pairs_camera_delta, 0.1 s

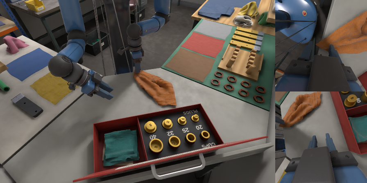R -125 7 656, 65 43 62, 11 76 -64, 32. L -8 -147 898, 4 70 71, 25 68 -69, 57. Base. Camera 625, -2 -64 -77

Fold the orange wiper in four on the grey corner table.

R: position x=+0 y=+0 z=+0 | L: position x=-1 y=-4 z=+2 rotation rx=-3.5 ry=+0.6 rz=-0.4 grip=+5 | base forward=+0 left=+0 turn_left=+0.0
